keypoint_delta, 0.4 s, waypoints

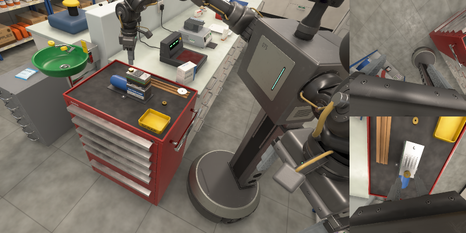R -154 484 818, 1 100 0, 2 0 -100, 34. L 221 320 135, 0 100 0, -21 0 98, 110. Camera 1576, 7 72 69, 100 -10 0

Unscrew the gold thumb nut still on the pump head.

R494543503510500500491500501 L500500501
